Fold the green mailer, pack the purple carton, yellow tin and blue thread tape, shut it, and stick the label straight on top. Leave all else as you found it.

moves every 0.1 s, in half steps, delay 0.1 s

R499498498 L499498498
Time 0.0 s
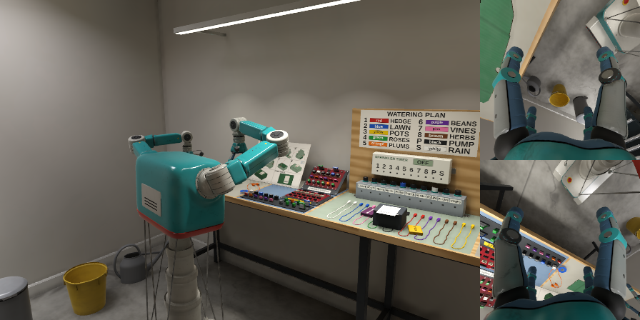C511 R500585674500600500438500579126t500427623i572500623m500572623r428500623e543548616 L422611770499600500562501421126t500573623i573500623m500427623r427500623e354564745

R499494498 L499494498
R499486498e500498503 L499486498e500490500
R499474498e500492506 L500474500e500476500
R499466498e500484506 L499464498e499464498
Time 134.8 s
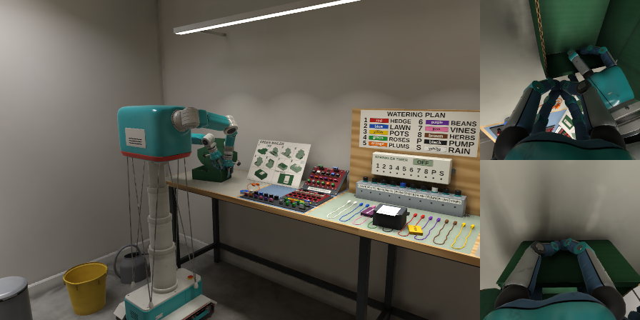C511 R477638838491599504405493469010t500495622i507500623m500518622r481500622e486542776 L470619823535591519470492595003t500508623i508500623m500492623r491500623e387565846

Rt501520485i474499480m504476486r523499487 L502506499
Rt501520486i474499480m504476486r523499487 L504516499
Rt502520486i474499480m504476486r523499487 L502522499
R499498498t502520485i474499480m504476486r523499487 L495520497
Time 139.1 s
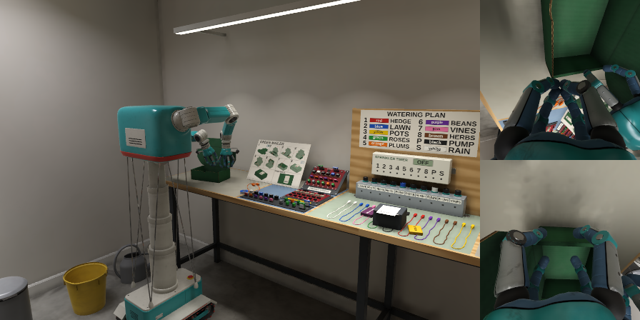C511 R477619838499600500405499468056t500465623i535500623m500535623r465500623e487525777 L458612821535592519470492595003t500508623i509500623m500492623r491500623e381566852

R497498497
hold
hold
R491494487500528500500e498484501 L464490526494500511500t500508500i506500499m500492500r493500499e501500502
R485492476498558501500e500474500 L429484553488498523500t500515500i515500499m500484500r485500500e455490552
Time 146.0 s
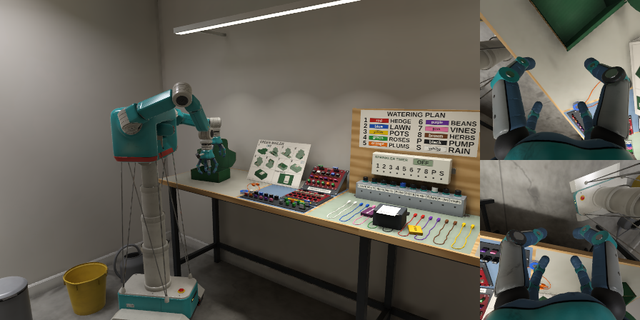C511 R455602718500600500471500596056t500465623i534500623m500535623r465500623e434495675 L466595806500600501544499590095t500554623i555500623m500446623r446500623e443549877

B496455446
B495453455
B494451453
L496496501 B495450454
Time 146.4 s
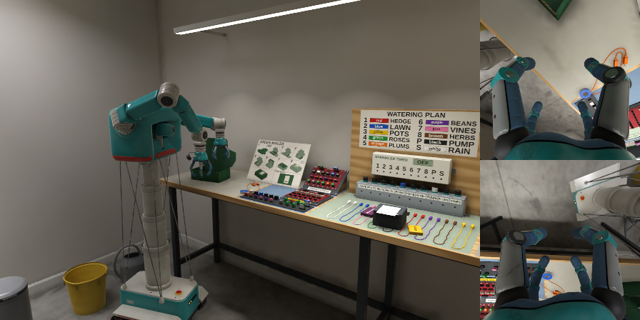C511 R448602706500600500487500599056t500465623i534500623m500535623r465500623e419495666 L473595792500600501558499582095t500554623i555500623m500446623r446500623e463549864

B495448458
B497446477
L501500504 B496445488
R500496506500500500500 B496444499
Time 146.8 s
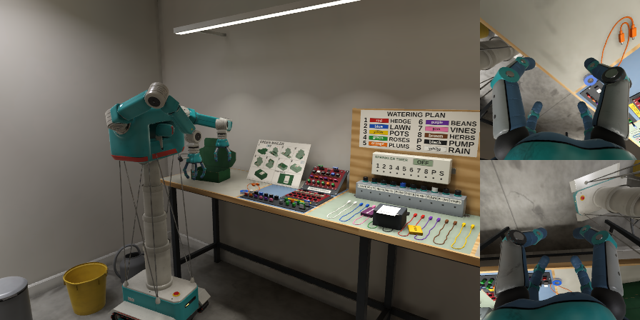C511 R442602696500600500500500600056t500465623i534500623m500535623r465500623e406495661 L477595778500600501568499573095t500554623i555500623m500446623r446500623e477549851

hold
B498444493
R499498498 B503444491
B509444506
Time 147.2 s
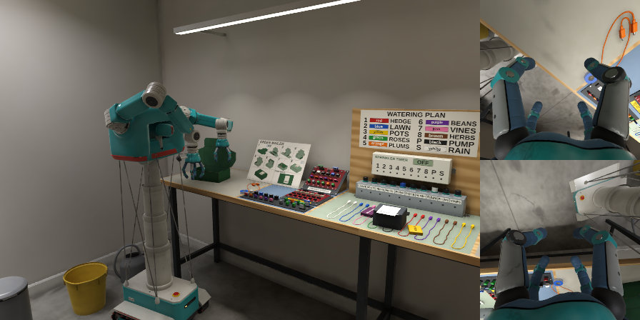C511 R440601695500600500502500600056t500465623i534500623m500535623r465500623e405495660 L477595775501600500570499571095t500554623i555500623m500446623r446500623e479549848

L504500502 B514444512
B518444511
B523444510
B528444508
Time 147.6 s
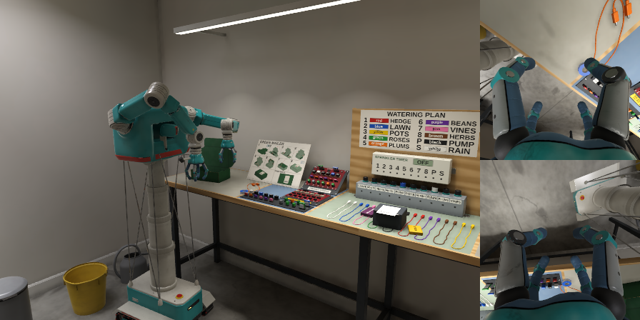C511 R446601688500600500506500600056t500465623i534500623m500535623r465500623e408495654 L486595767500600500572499569095t500554623i555500623m500446623r446500623e490549840

B532444505
B536444503
B541444502
B545444501
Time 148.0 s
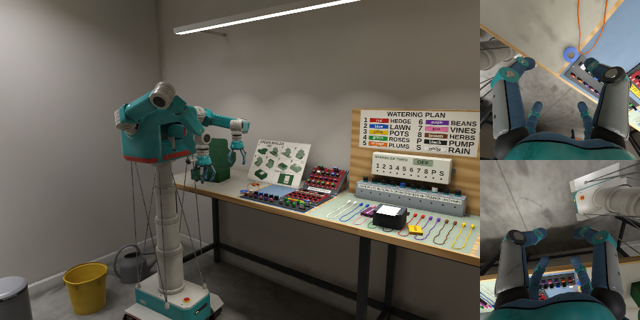C511 R458602675500600500511500599056t500465623i534500623m500535623r465500623e417495645 L501595753500600500575499566095t500554623i555500623m500446623r446500623e507549826

B549444498
B552444496
B556444495
B559444495
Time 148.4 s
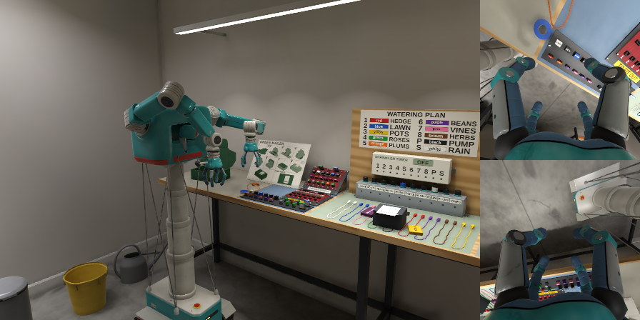C511 R473602657500600500518500598056t500465623i534500623m500535623r465500623e429495630 L521595731500600500580499560095t500554623i555500623m500446623r446500623e532549805

B562444494
B564444492
B566444491
B569444491
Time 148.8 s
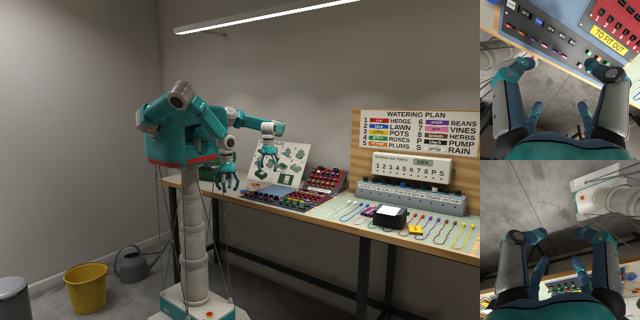C511 R489602633500600500526500597056t500465623i534500623m500535623r465500623e443495610 L544595703500600500585499553095t500554623i555500623m500446623r446500623e560549776

B571444491
B572444490
B573444490
B576444490
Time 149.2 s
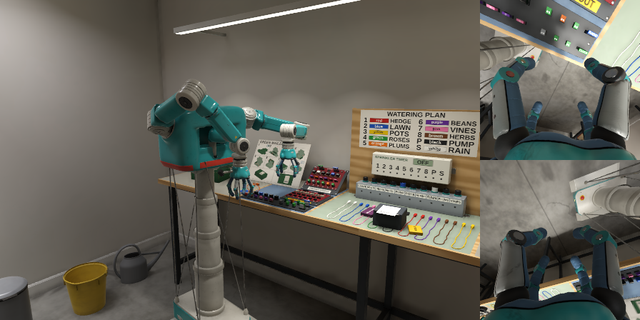C511 R504602606500600500535500594056t500465623i534500623m500535623r465500623e456495587 L566595670500600500589499545095t500554623i555500623m500446623r446500623e588549741

B577444490
B577444490
B578445490
B578445491
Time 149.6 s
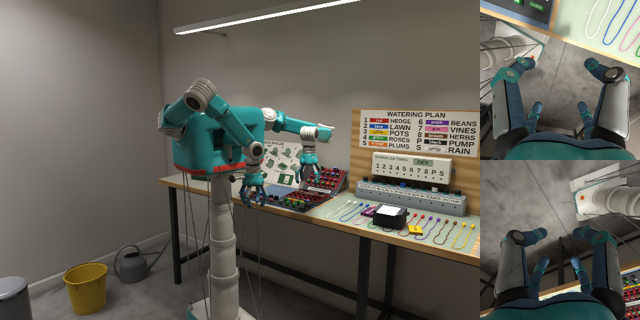C511 R516602577500600500544500590056t500465623i534500623m500535623r465500623e467495563 L584595635500600500593499536095t500554623i555500623m500446623r446500623e614549703

B578445492
B576445493
B572445493
B570445495
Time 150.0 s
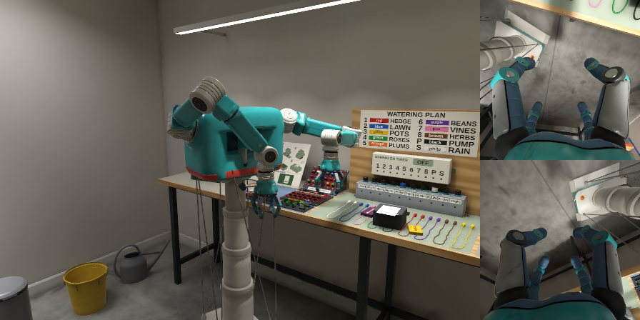C511 R526602547500600500552500585056t500465623i534500623m500535623r465500623e476495539 L599595599500600501596499527095t500554623i555500623m500446623r446500623e635549665

B567445497
B564445498
B561445499
B556446500
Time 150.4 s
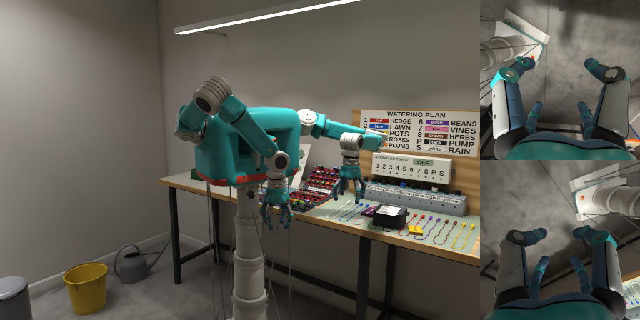C511 R533602522500600500558500581056t500465623i534500623m500535623r465500623e482495516 L609595568501600500598499520095t500554623i555500623m500446623r446500623e650549629

B552445502
B548445505
B543445507
B538445507
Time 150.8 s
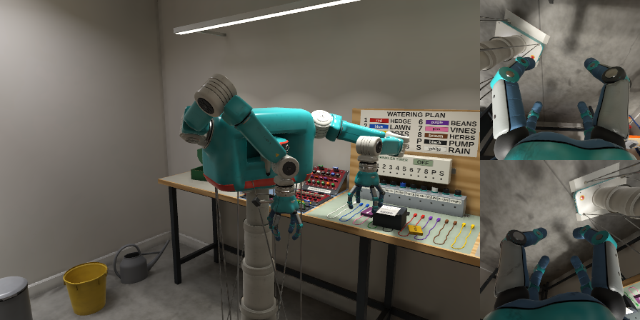C511 R536602502500600500563500578056t500465623i534500623m500535623r465500623e485495499 L615595544501600500599499514095t500554623i555500623m500446623r446500623e660549601

B533445509
B529445512
B524445514
B518445516
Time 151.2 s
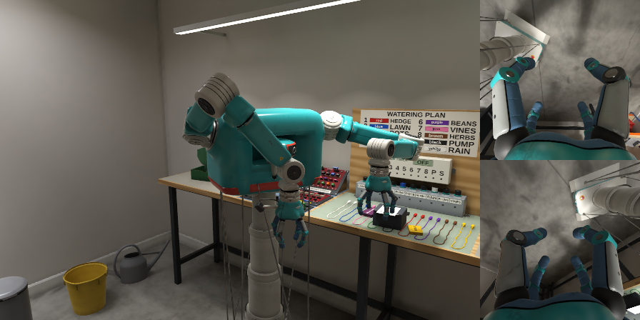C511 R538602490500600500566500575056t500465623i534500623m500535623r465500623e487495488 L618595529501600500599499510095t500554623i555500623m500446623r446500623e666549584

B512444518
R500496506 B507444521
B506444525
B506445518
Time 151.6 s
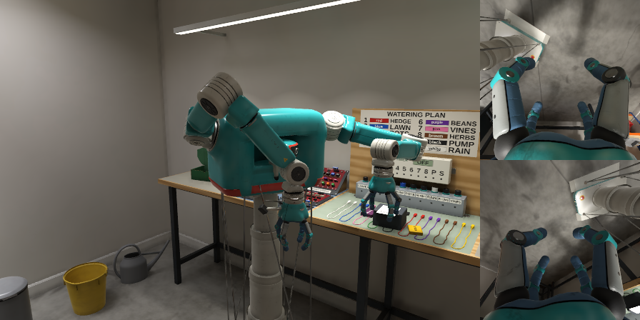C511 R541602488500600500564500577056t500465623i534500623m500535623r465500623e489495483 L620595528501600501599499513095t500554623i555500623m500446623r446500623e667549580

B508446520
L499498498 B511446535
B514446550
B516447561
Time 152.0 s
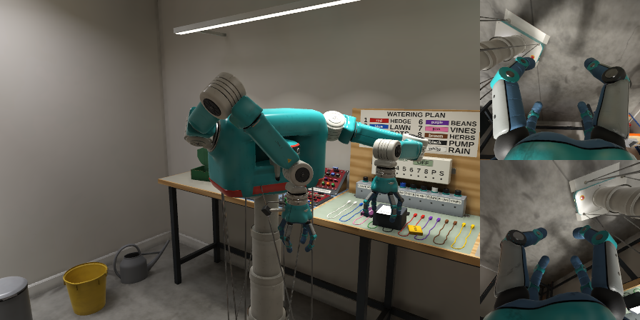C511 R543602484500600500563500577056t500465623i534500623m500535623r465500623e491495481 L622595526501600500599499514095t500554623i555500623m500446623r446500623e668549580

B518449568
R502498499 L500498500 B521451573
B523453581
B525454587
